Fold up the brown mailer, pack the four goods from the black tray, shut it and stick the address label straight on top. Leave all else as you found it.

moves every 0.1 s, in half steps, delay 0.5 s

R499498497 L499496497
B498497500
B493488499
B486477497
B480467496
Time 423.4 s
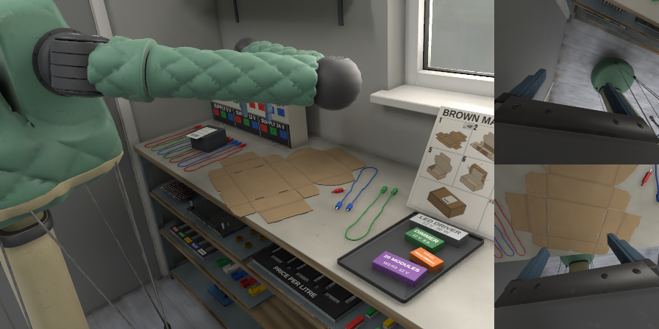C523 R492610604500600500565500424110e536557486 L322624688500600500565500424110e212594631

B475458495
B470451494
B468448493
B468448493
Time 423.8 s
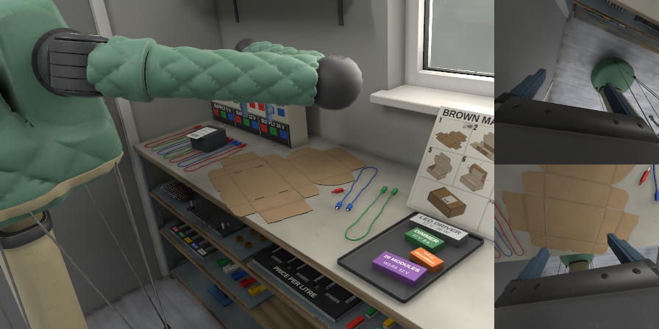C523 R493611599500600499565499424110e537557479 L323624684500600499565499424110e214594625

B470450494
B473455495
B477462495
B482471496
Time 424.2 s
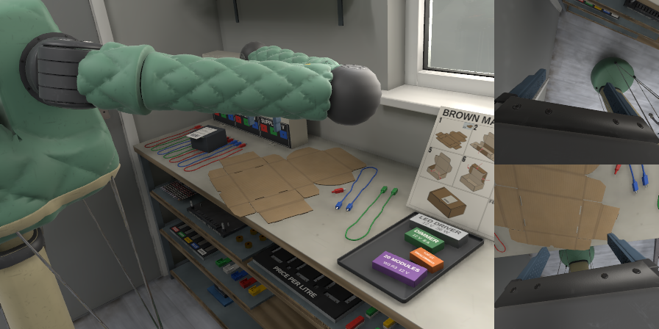C523 R499610571500600500563500423110e540557452 L330623659500600500563500423110e219594605

B489482498
hold
hold
hold
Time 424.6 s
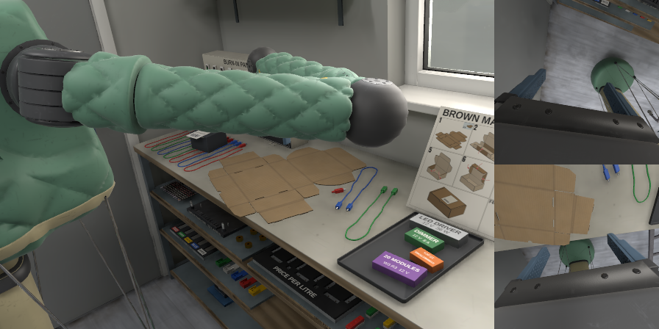C523 R503610546500600500562500422110e542557428 L336623637500600500562500422110e224594585

hold
hold
hold
hold
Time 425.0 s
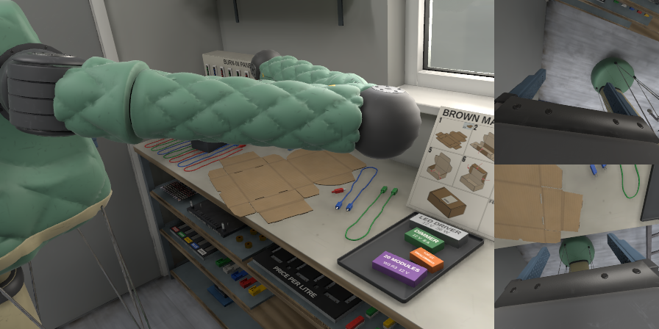C523 R504611541500600500562500421110e543558422 L337623632500600500562500421110e225594580

hold
hold
R483512513500526500500 L552504494501504498500
R467524525503554499500 L606508485503506495500
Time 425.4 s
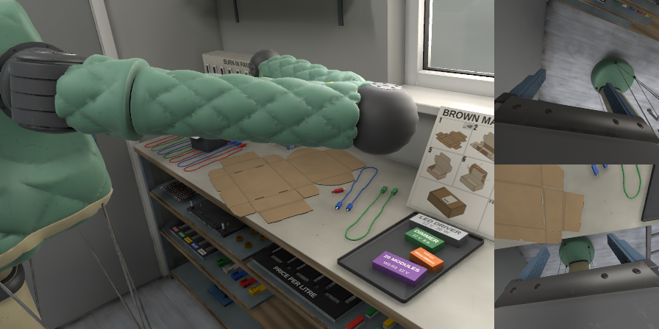C523 R504610541500600500562500421110e543557421 L337623632500600500562500421110e225594579

R464532530503564499500 L626508486503508495500
R467530529503562499500 L620508484503508495500
R470524524503552499500 L603506486504508493500
R471518518503546499500 L588504484
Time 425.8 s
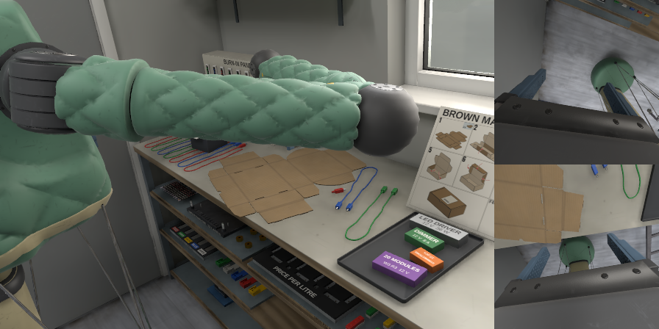C523 R502611542500600500556500417110e542559423 L341624632501600500561500421110e227593584

R473516514503542499500 L581502485501506494500e564460593
R478514515503536499500 L572502488501506494500e561438594
R482512515503530499500 L561502491e552456574
R486514513503528499500 L553504492500504496500
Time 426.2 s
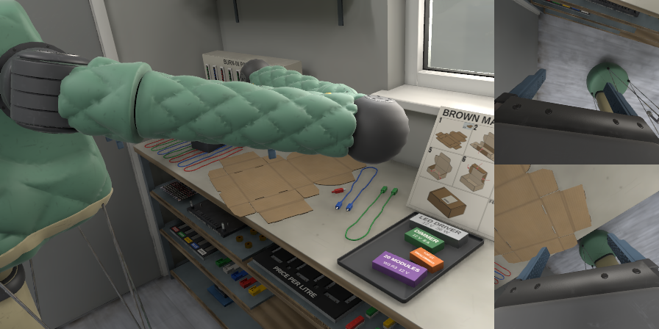C523 R495618549501600501514501401110e541566431 L366627630504600502556500417110e241589609

R484512512500528500500 L553502492
R482510511500528500500 L553502492502504497500
R480514514503534499500 L566504490503504495500
R477518516503538499500 L576504489503506495500
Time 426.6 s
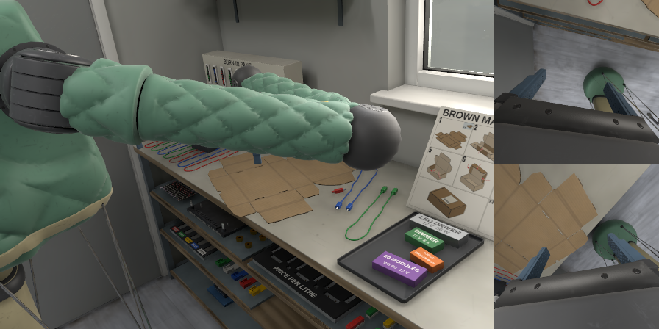C523 R490622553502600502487502401110e540571436 L382628628506600503554499416110e252579627

R475520520503542499500 L583504488502506497500
R470524524503550499500 L599506486502506497500
R465528528503558499500 L616510484503508495500
R464530530503564499500 L626510483504508493500
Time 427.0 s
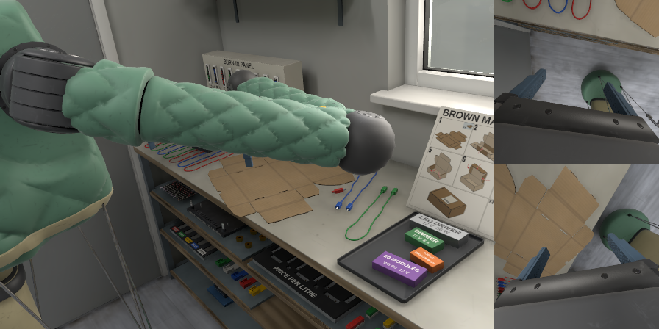C523 R487625556503600502464503407110e538576441 L394630627509599504551499414110e265589631

R462530529503566499500 L626510483504508493500
R461528528503564499500 L623508484502508492500
R464526525503558499500 L623508484502508492500
R477516516503538499500 L623510484504508493500
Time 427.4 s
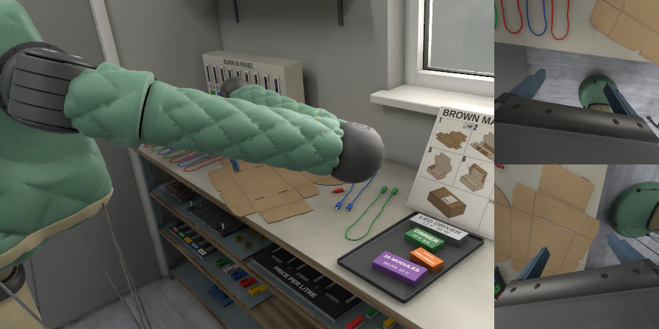C523 R480631562504600503433505426110e535584448 L416632624512599505547499412110e288608632

L623510484504508493500
L626510483504508493500
L623510484504508493500
L620510484504508493500
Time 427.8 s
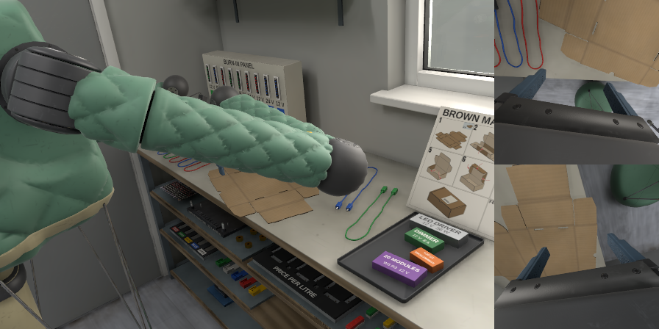C523 R472638569505600502406506466110e528595457 L444635621517598506541499409110e316621631

L615508486502508492500
L570504492
L524500495
L498498499501500498500
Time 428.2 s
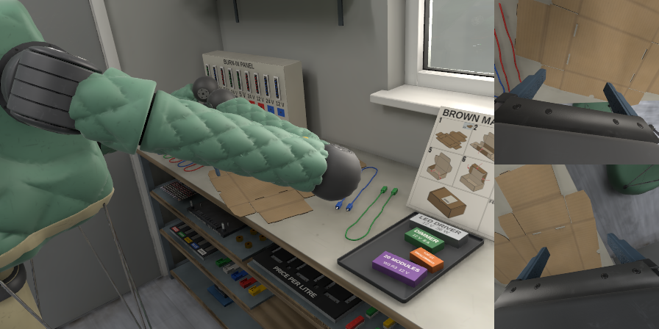C523 R472639569506600502404506471110e527596458 L470637618521597508535500406110e341625628

hold
hold
hold
hold
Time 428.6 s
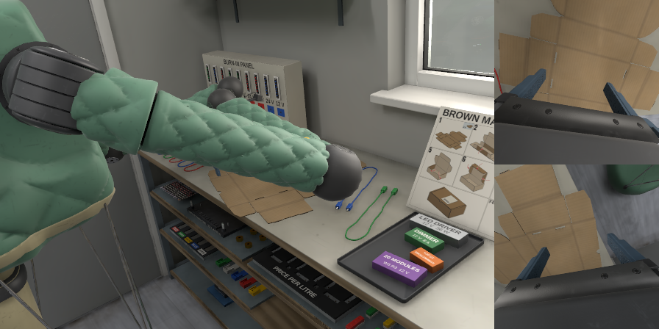C523 R472639570506600502405506471110e527596458 L487639617524597508532500405110e355626626

hold
R498496496 L498496496
L498494496
hold
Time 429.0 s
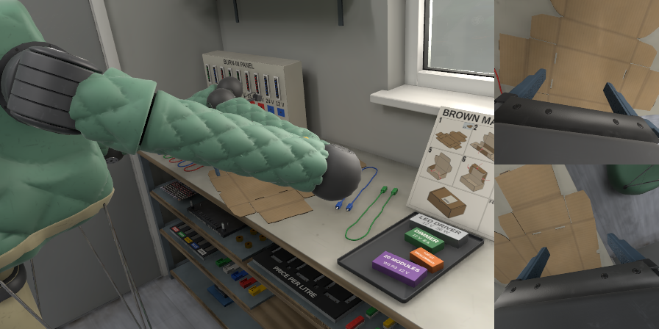C523 R472639569506600502404506471110e527596458 L487639617525597508532500405110e354626626

L499496497
hold
hold
R499496497 L499530497
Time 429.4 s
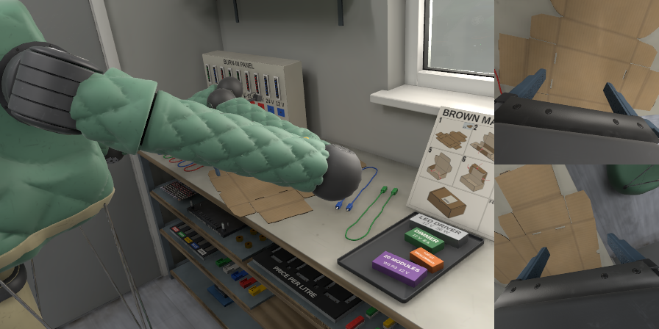C523 R471639569506600502405506471110e527596458 L487639617525597508532500405110e354626626

L499562497
L499578495
R499498497 L500574496
L498576496
L499572497
L499552497
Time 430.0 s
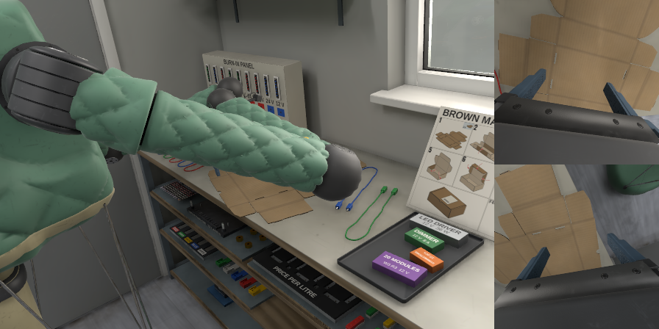C523 R471638569506600502405506471110e527596458 L487644616525597508532500405110e353628624

R500502496 L499530497
R501528487500496500500 L499518497
R501558475500494500500 L499516497
R502572469500494500500 L499510497
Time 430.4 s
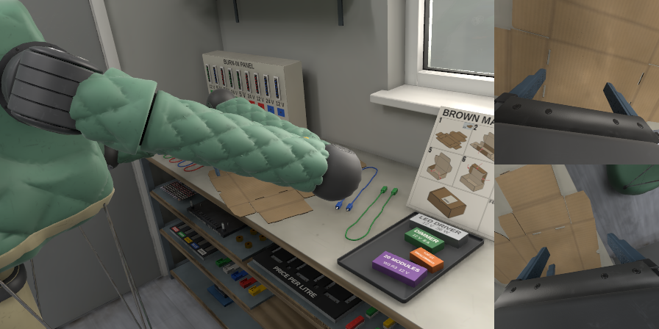C523 R472639569506600502405506471110e527596458 L486661616525597508532500405110e349632620

R505572468500494500500 L498512496
R504574470500492500500 L495512488499498502500
R504568473501492498500 L491512476499494502500
R499542481 L487512467499492502500
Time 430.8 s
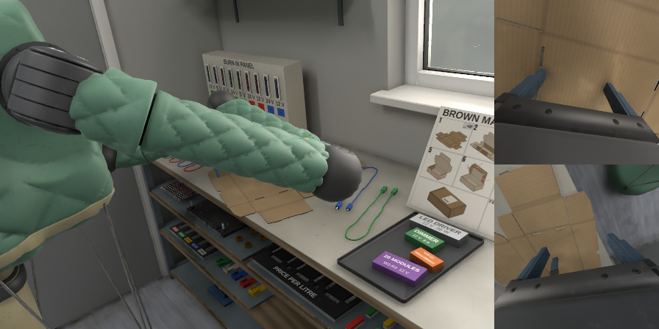C523 R472643568506600502405506469110e527598454 L487668616525597508532500405110e348634619

R498510492 L484512463499492502500
L484512463499492502500
L485514466498494503500
L491518476498496503500
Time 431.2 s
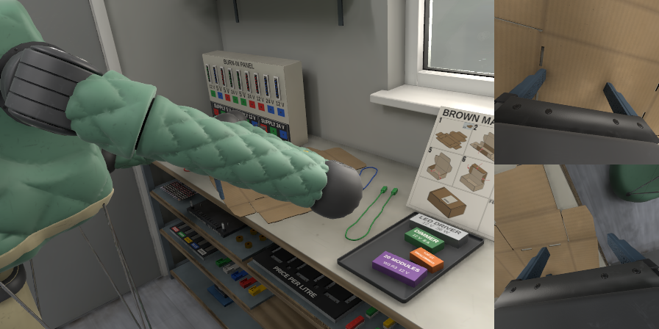C523 R473659561506600502407506464110e525603447 L486668616525596509533500406109e348634618

L493524484
L495526488
L495526488498500503500
hold
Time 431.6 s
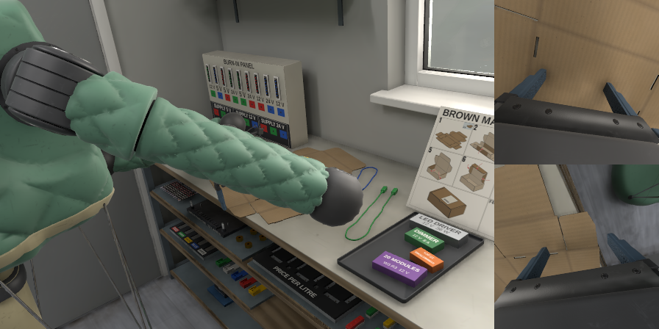C523 R472663560506600502407507463110e525603446 L484667610525596511538500408109e347637615

hold
R494496531499508502500 L497508498498502503500
R489496558499516502500 L499494509498506503500
R492496546 L505498526499510502500
